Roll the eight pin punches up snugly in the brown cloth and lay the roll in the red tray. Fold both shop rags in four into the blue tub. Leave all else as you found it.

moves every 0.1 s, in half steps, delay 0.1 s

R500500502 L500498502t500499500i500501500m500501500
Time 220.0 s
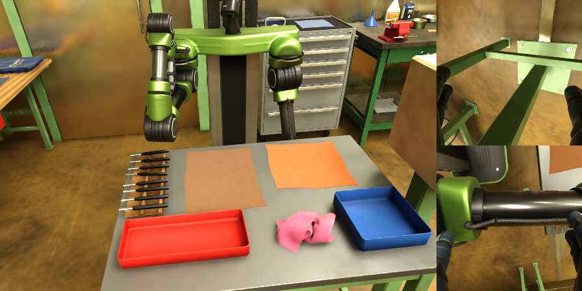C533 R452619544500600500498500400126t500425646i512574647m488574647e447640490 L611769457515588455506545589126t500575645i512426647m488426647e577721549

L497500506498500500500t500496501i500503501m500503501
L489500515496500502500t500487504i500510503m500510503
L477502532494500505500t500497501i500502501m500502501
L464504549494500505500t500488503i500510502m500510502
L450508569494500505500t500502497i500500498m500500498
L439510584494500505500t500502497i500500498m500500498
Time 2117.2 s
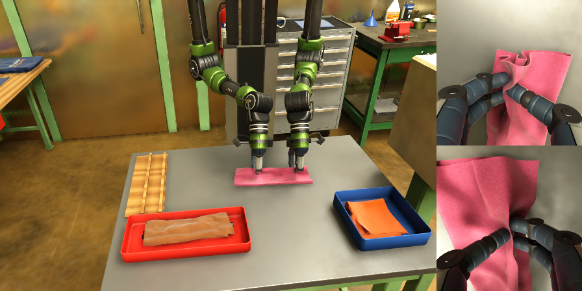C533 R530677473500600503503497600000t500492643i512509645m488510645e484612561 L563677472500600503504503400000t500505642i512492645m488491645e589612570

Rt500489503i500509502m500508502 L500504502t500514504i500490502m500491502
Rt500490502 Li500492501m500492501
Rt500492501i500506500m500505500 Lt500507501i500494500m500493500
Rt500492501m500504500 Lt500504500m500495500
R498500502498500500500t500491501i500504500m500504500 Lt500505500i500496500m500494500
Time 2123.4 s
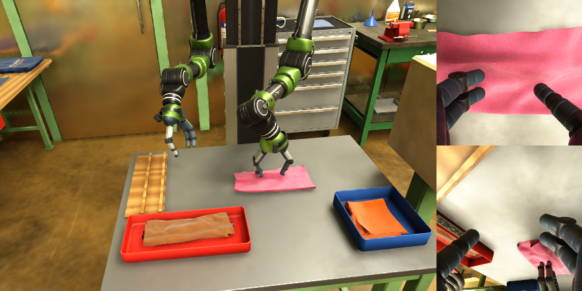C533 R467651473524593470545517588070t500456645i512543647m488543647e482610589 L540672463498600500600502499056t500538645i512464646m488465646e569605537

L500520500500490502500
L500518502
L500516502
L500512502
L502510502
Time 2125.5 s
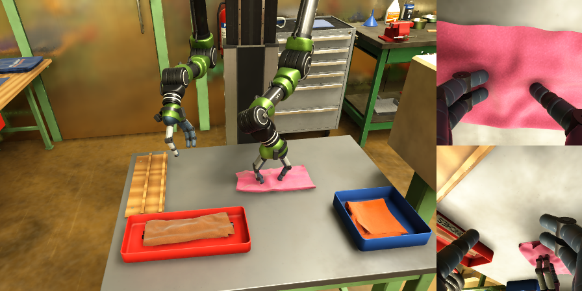C533 R467651473524593470545517588070t500456645i512543647m488543647e482610589 L540677463497600500600503505048t500533645i512467646m488468646e568604535

Lt500497500i500502500m500502500
Lt500489498i500508499m500508499
Lt500482496i500513498m500513498
Lt500483495i500514497m500514497
Lt500491498i500509499m500509499
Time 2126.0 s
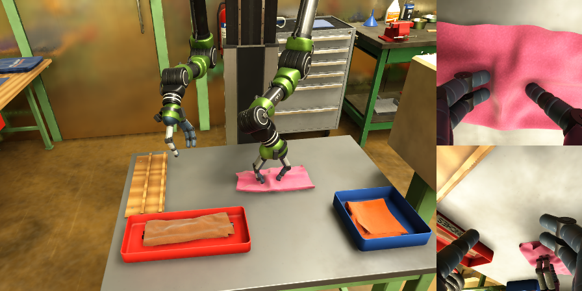C533 R467651473524593470545517588070t500456645i512543647m488543647e482610589 L540678463497600500600503505034t500524644i512473646m488473646e568604535

Lt500498501
Lt500502502i500501501m500501501
Lt500504502i500498501m500498501
Lt500509503i500494502m500494502
Lt500512503i500491502m500491502
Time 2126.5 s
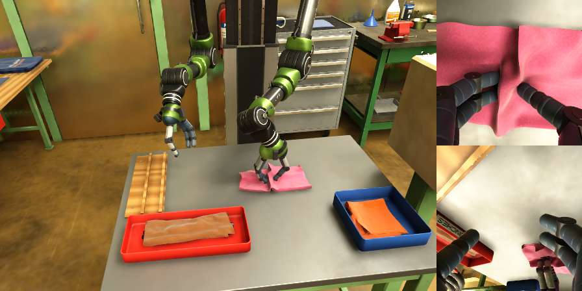C533 R467651473524593470545517588070t500456645i512543647m488543647e482610589 L540678463497600500600503505021t500518643i512480645m488480645e568604535

Li500491502m500491502
Lt500508501i500492501m500492501
Lt500506500i500494501m500494501
Lt500505500
Lt500501500i500499500m500498500
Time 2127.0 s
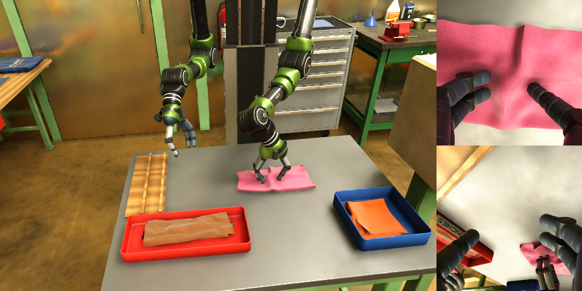C533 R467651473524593470545517588070t500456645i512543647m488543647e482610589 L540677463498600500600502505042t500530645i512471647m488471647e568604535

Lt500492498i500505499m500505499
Lt500483495i500512497m500512497
Lt500477492i500518495m500518495
Lt500484495i500513497m500513497
Lt500495500i500506500m500506500
Lt500502503i500500502m500500502
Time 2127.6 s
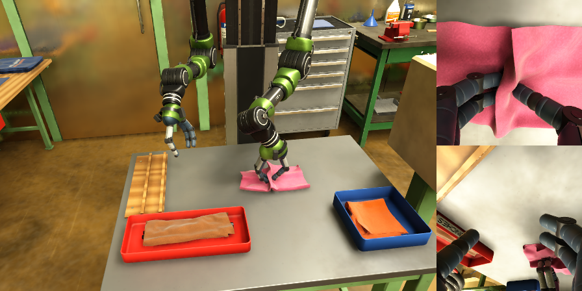C533 R467651473524593470545517588070t500456645i512543647m488543647e482610589 L540678463497600500600503505007t500510639i512486643m488486643e568604535

Lt500504504
Lt500504503i500498502m500498502
hold
Lt500502501
Lt500502501i500498501m500498501
hold
R502498502 Lt500502501
Li500498501m500498501
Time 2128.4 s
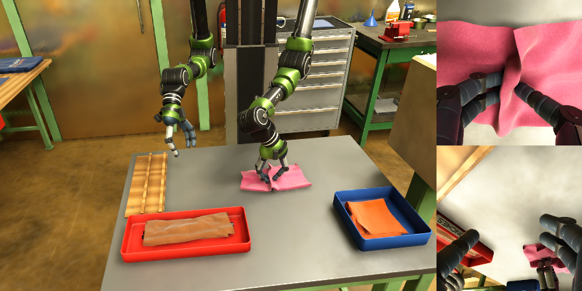C533 R467651473524593470545517588070t500456645i512543647m488543647e482610589 L540678463498600500600502505013t500515644i512485645m488485645e568604535

Lt500502501
Li500498501m500498501
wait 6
Li500498501
Lt500503501i500497501m500497501
L502502502500500502500t500506501i500495501m500495501
Li500495501m500495501
L502502502500500504500t500505501i500495501m500495501
Lt500502501i500498501m500498501
hold
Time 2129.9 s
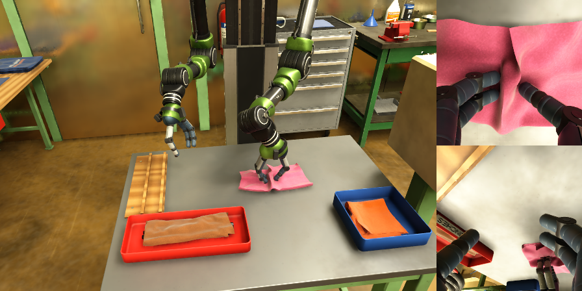C533 R467651473524593470545517588070t500456645i512543647m488543647e482610589 L540677463496600500600504505022t500520645i512481646m488481646e568604535

L502502504500500502500t500499500i500502500m500502500
L502502504500500504500t500493498i500506498m500506498
Lt500484494i500513496m500513496
L502502502498500504500t500479490i500517493m500517493
Lt500483492i500514495m500514495
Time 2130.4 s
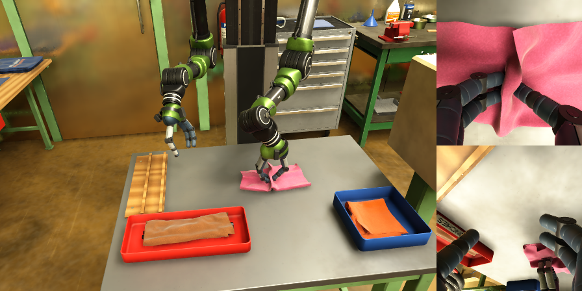C533 R467651473524593470545517588070t500456645i512543647m488543647e482610589 L540678463495600500600505504003t500509642i512489644m488489644e569605535

Li500513496m500512496
L500498502500500502500i500513495m500511496
Lm500511496
Lt500485493
hold
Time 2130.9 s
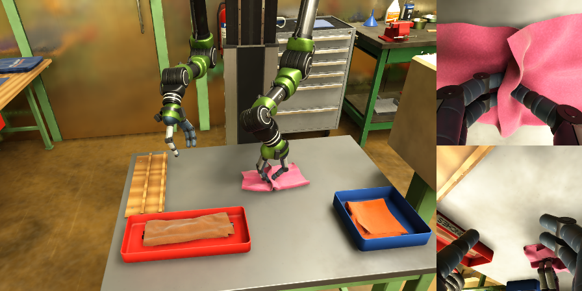C533 R467651473524593470545517588070t500456645i512543647m488543647e482610589 L540678463493600500600507504002t500509642i512489645m488491644e569605536

Lm500511495
Li500513495
Lm500512495
hold
Li500514494
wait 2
L502494502500502498500
L502488500500502496500
L502478500499504494500
L500468500499504494500
L500462500499506494500
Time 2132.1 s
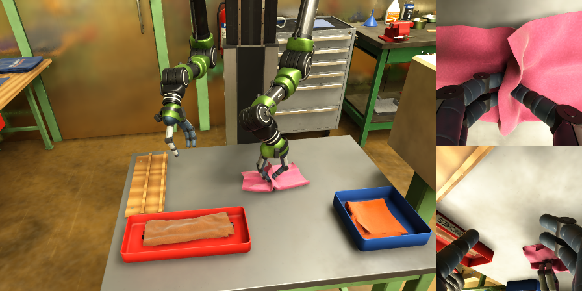C533 R467651473524593470545517588070t500456645i512543647m488543647e482610589 L540676463495600500600505503002t500509642i512489645m488491644e569605536

L502458502499506494500
L502458500500512496500
L504456500500518496500
L504456500500522498500
L506454497500524498500
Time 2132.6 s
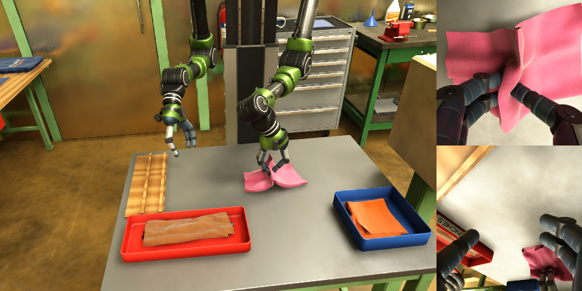C533 R467651473524593470545517588070t500456645i512543647m488543647e482610589 L540668462498600500600502495002t500509642i512489645m488491644e569605537

L508452497500524498500
L508450495500524498500
L509450493500526498500
L509450491500526498500
L509450491500530498500
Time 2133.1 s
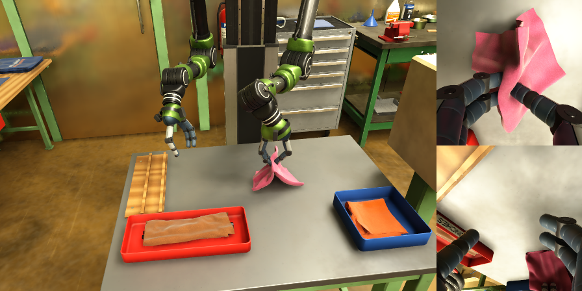C533 R467651473524593470545517588070t500456645i512543647m488543647e482610589 L542658461500600500598500478002t500509642i512489645m488491644e570606539

L511450489500534500500
L511450487500536500500
L513450483500538500500
L514450481500538500500
L516450477500540500500
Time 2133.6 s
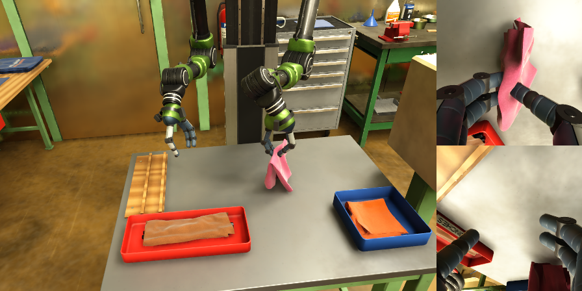C533 R467651473524593470545517588070t500456645i512543647m488543647e482610589 L543648458500600500590500456001t500509642i512489645m488491644e571607539

L516452475498540500500
L514456475498540500500
L512460475498538500500
L512464473500538500500
L510468471498538498500
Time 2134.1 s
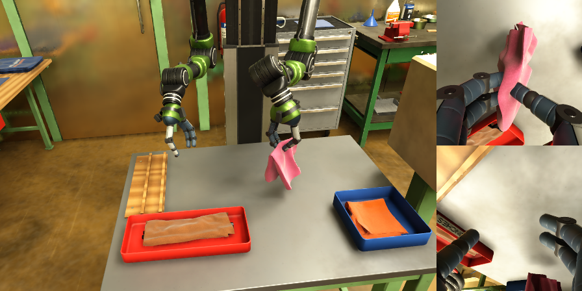C533 R467651473524593470545517588070t500456645i512543647m488543647e482610589 L546640453500600500575500434001t500509642i512489645m488491644e572607539

L509472469496540498500
L509474467496540498500
L509476465496540498500
L509478463494538499500
L507480463494538497500
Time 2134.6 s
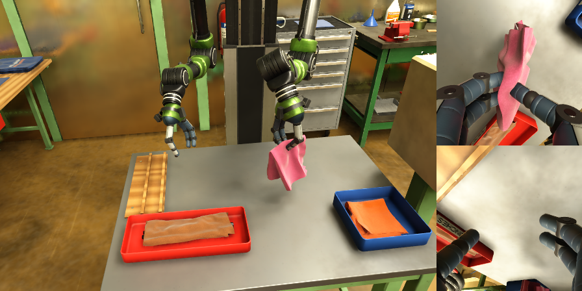C533 R467651473524593470545517588070t500456645i512543647m488543647e482610589 L548634446501600498554498416001t500509642i512489645m488491644e573606536

L507482465494538497500
L505484469494540497500
L504488478496540498500
L505492486496538498500
L503494492496526498500
